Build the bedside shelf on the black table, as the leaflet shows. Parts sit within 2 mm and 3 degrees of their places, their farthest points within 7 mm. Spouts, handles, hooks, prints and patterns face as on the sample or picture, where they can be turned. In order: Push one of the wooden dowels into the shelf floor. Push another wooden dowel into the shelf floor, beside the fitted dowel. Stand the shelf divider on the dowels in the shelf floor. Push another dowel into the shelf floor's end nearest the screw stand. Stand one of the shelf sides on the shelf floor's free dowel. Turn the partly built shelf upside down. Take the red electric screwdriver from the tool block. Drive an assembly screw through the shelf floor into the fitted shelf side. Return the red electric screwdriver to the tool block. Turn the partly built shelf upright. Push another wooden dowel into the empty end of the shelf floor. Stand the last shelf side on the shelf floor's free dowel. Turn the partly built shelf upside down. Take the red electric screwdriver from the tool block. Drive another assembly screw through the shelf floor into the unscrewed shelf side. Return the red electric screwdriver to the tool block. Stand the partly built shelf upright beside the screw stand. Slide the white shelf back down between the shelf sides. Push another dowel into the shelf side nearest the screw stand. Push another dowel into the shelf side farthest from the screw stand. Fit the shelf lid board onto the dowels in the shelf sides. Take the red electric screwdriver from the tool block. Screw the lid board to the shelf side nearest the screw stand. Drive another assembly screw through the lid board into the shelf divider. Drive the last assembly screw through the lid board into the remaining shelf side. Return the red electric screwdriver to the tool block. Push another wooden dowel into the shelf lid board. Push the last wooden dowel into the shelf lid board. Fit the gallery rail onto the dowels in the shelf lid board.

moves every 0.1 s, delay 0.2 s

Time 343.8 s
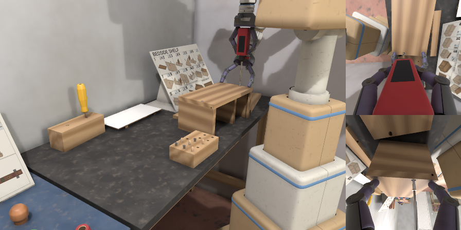C521 R568571536460575448579500439111t500437646i500565645e642489562 L572537532501600499418501558034t500527644i500476645e529441514

L499510498
L499511498
hold
L500510498
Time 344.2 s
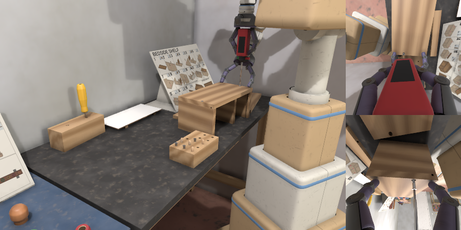C521 R568571536460575448579500439111t500437646i500565645e642489562 L572538532501600499418501557034t500527644i500476645e529441514

L500511498
hold
hold
L500511498
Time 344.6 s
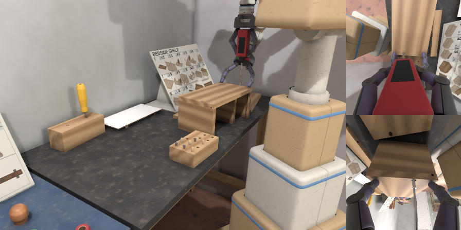C521 R568571536460575448579500439111t500437646i500565645e642489562 L572538532501600499418501557034t500527644i500476645e530441514

hold
L499511497
hold
L499511498
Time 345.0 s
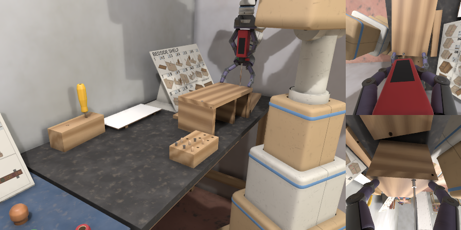C521 R568571536460576448579500439111t500437646i500565645e643489562 L572539533501600499418501557034t500527644i500476645e530442514

hold
L500511498
hold
L499511497
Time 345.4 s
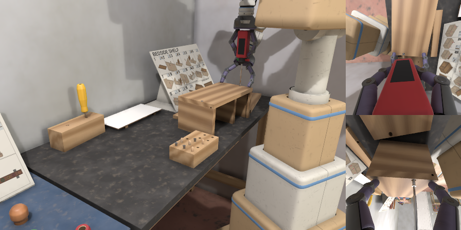C521 R568571536460576448579500439111t500437646i500565645e643489562 L572540533501600499418501557034t500527644i500476645e530442514

hold
L499511498
L500511498
hold
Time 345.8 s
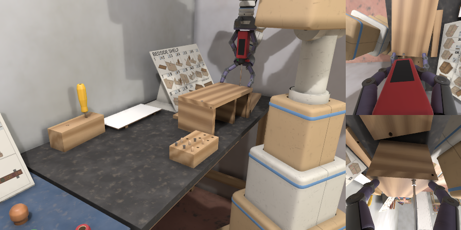C521 R568571536459576449579500438111t500437646i500565645e643489562 L572540532501600499418501557034t500527644i500476645e530443514

L499511497
hold
hold
hold
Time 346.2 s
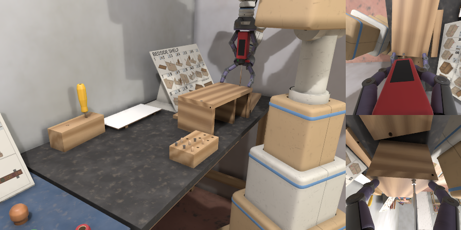C521 R568571536459576449578500438111t500437646i500565645e643489562 L572541532501600499417501556034t500527644i500476645e530443514

hold
hold
hold
L500508498
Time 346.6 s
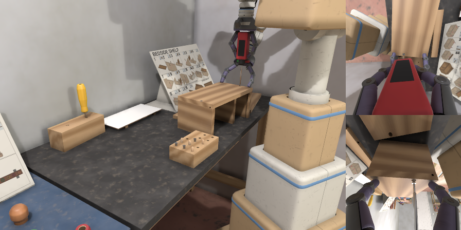C521 R568571536459576449578500438111t500437646i500565645e643489562 L572541532501600499417501556034t500527644i500476645e530443514

L500509498
L500510498
L499511497
hold
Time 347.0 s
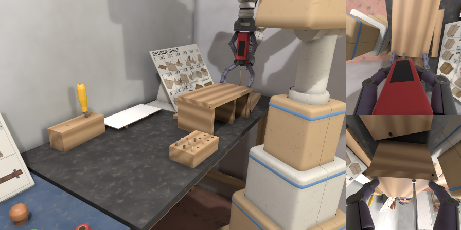C521 R568571536459576449578500438111t500437646i500565645e643489562 L572542533501600499417501556034t500527644i500476645e530444514

hold
hold
hold
hold
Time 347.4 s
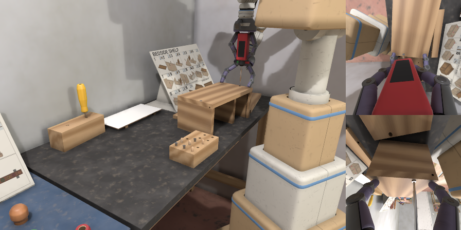C521 R568571536459576449578500438111t500437646i500565645e643489562 L572542532501600499417502556034t500527644i500476645e530444514

hold
hold
L500509498
L500510498
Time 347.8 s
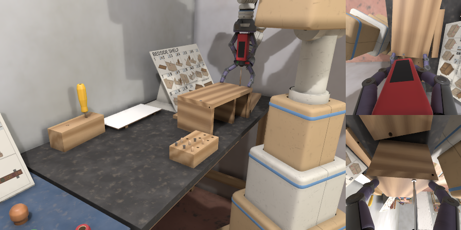C521 R568571536459575449578500438112t500437645i500565645e643489562 L572542532501600499417502556034t500527644i500476645e529445514

L500511497
hold
hold
hold
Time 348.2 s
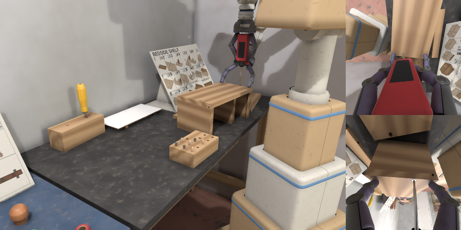C521 R568571536459576449578500438112t500436645i500565645e643489562 L572543533501600499417502555034t500527644i500476645e530445514

hold
hold
L499509497500505500500
L499508497500504500500
L500506497500501500500
